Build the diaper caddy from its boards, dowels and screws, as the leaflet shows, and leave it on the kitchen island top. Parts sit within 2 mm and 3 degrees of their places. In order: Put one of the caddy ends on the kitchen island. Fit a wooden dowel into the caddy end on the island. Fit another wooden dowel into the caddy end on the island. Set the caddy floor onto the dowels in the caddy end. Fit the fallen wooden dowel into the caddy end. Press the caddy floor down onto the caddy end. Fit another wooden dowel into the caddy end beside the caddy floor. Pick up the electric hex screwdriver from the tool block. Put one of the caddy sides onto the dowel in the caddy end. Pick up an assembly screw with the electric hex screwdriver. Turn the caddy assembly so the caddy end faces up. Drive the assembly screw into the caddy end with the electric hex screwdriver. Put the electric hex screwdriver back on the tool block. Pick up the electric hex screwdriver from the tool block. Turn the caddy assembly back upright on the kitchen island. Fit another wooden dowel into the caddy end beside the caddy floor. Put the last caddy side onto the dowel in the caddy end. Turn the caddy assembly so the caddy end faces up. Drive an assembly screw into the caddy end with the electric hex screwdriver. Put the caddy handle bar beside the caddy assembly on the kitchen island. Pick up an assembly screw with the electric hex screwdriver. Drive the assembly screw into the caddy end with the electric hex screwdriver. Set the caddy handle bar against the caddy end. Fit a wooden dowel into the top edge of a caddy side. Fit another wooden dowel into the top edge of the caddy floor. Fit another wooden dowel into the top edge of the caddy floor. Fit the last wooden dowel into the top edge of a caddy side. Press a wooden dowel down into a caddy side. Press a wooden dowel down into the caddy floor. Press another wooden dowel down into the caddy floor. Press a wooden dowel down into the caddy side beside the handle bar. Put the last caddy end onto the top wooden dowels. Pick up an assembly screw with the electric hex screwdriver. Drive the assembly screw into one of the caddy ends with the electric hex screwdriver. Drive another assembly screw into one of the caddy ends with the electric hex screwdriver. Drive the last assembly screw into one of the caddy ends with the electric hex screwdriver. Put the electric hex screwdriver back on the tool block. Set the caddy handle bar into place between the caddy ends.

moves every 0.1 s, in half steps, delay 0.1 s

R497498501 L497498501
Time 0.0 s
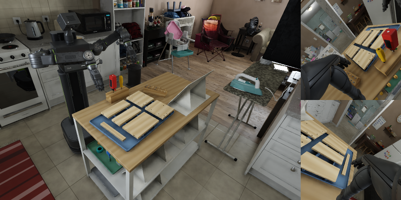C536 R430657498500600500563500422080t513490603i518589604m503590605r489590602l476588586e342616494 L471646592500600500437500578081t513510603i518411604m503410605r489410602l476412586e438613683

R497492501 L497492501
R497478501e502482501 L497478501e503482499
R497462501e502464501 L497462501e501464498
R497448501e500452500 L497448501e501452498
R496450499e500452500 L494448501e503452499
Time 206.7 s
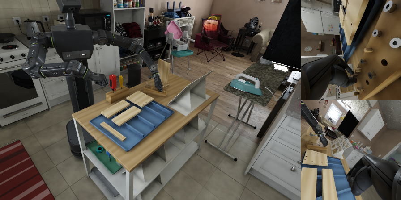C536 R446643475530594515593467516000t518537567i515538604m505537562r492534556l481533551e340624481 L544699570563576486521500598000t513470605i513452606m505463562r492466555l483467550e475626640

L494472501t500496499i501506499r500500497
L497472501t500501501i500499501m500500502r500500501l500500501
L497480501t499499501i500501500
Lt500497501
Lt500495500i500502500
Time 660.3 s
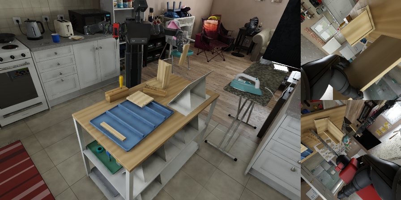C536 R441606629536505407593510536031t513497605i521544600m504538600r488540599l476548590e353624709 L601648675564510424576502565074t513502604i517416605m503415605r490415603l477420589e596633797

R499538502e501548496 L499538502e501544498
R498524503e501532496 L501524503e501530498
hold
L499502504
hold
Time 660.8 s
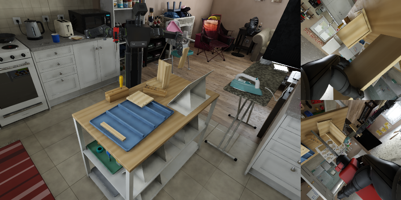C536 R441611629536505407593510536031t513497605i521544600m504538600r488540599l476548590e353631709 L601653675564510424576502565074t514502605i517415605m503415605r490415603l477420589e596639797

hold
hold
L484516501503508507500
L468532497503518514500
L446542487497530522500
L431542474492540526500
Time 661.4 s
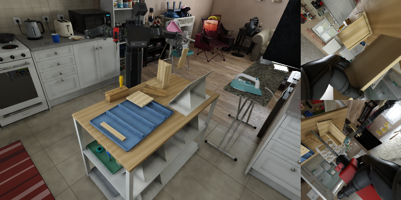C536 R441611629536505407593510536031t513497605i521544600m504538600r488540599l476548590e353631709 L598657674559514421580505560074t514502605i517415605m503415605r490415603l477420589e596642796

L412536466483542525500
L394530460474540521500t500448488i500530501r500508501
L376522461467530516500
L370516463466520513500
L365512467469508513500
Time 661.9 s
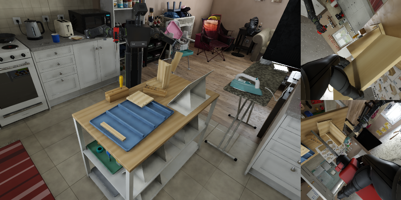C536 R441611629536505407593510536031t513497605i521544600m504538600r488540599l476548590e353631709 L577664666535508407590526536074t513502604i518416605m503415605r490415603l477420589e588668788

L366510468475496515500
L366506465484488516500
L369500458495484518500e439576423
L373494448503482517500
L380486439513482514500
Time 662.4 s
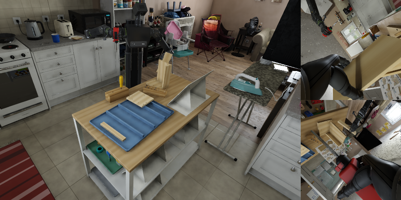C536 R440611629536505407593510536031t513497605i521544600m504538600r488540599l476548590e353631709 L549665658540500408584540537074t512502604i518416605m503415605r490415602l477420589e572689774

L390482431519478504500
L401480424527476489500
L422488437533476474500t504447488
L449500458532480464500
L474510482529486462500
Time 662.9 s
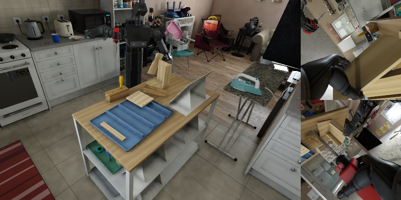C536 R440611629536505407593510536031t513497605i521544600m504538600r488540599l476548590e353631709 L528663643556511418577528557074t512502604i518416605m503415605r490415602l477420589e565690744

L492514497523490467500
L501512503517494475500
L502510504511496484500
L501506503507498490500
L501502503503500495500
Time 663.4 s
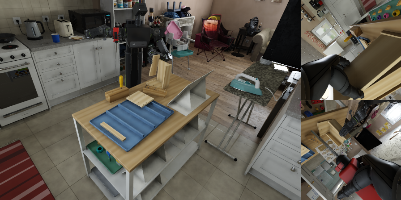C536 R440611629536505407593510536031t513497605i521544600m504538600r488540599l476548590e353631709 L527666642564510424577503564074t514502604i518416605m503415605r490415603l477420589e566687739

hold
hold
hold
hold
hold
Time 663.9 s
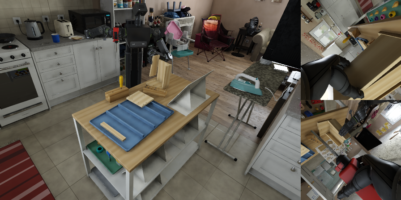C536 R440611629536505407593510536031t513497605i521544600m504538600r488540599l476548590e353631709 L527666642564510424577502564074t514502604i518415605m503415605r490415603l477420589e566687738

L503498502
hold
hold
hold
hold
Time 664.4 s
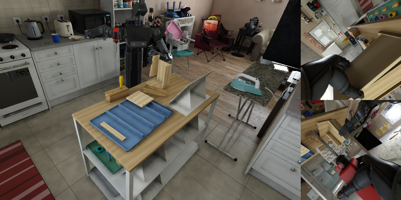C536 R440611629536505407593510536031t513497605i521544600m504538600r488540599l476548590e353631709 L527666642564510424577502564074t514502604i518416605m503415605r490415603l477420589e566687738

hold
hold
hold
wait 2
L503498502498500499500
L506498499
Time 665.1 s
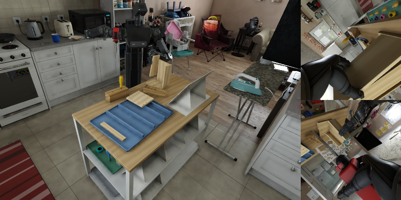C536 R440611629536505407593510536031t513497605i521544600m504538600r488540599l476548590e353631709 L527666641564510423577502564074t514502604i518416605m503415605r490415603l477420589e566687739

L508500496496498495500
L509500494495498494500
L509500494494498491500
L509502494494500491500
L511502495495500494500
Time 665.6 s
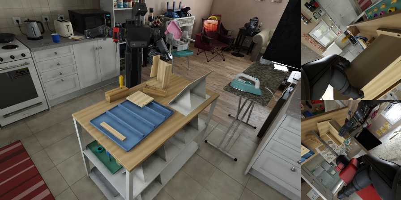C536 R440611629536505407593510536031t513497605i521544600m504538600r488540599l476548590e353631709 L528667640565504424576500565074t514502604i518416605m503415605r490415603l477420589e566687739

L511504495495500494500t501447488
L508502496
L507502497498498496500
hold
L502500501498500499500
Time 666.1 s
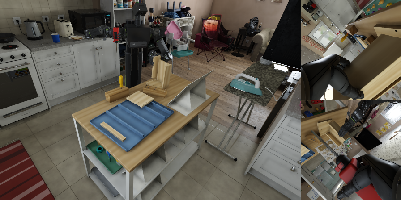C536 R440611629536505407593510536031t513497605i521544600m504538600r488540599l476548590e353631709 L530668638565500424576499565074t513502604i518416605m503415605r490415602l477420589e566687739

hold
hold
hold
hold
hold
hold
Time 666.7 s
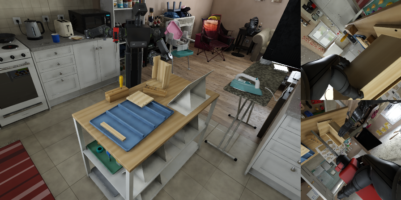C536 R440611629536505407593510536031t513497605i521544600m504538600r488540599l476548590e353631709 L530668638565500424576499565074t512502604i518416605m503415605r490415602l477420589e567687739

hold
hold
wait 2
L503498502498500499500
hold
L502500501497500501500
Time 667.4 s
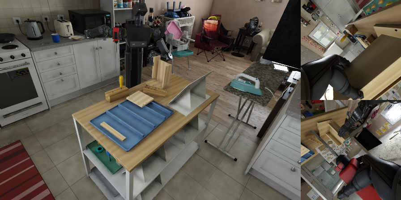C536 R440611629536505407593510536031t513497605i521544600m504538600r488540599l476548590e353631709 L530668638565499424576499565074t512502604i518416605m503415605r490415602l477420589e567687740

L502500501
L502500501t504447488r500509501
hold
hold
hold
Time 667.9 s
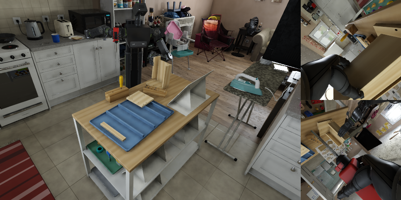C536 R440611629536505407593510536031t513497605i521544600m504538600r488540599l476548590e353631709 L530668638565499424576500565074t514502604i518416605m503416605r490416602l477420589e566687740

hold
hold
hold
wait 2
Lt500447488
hold
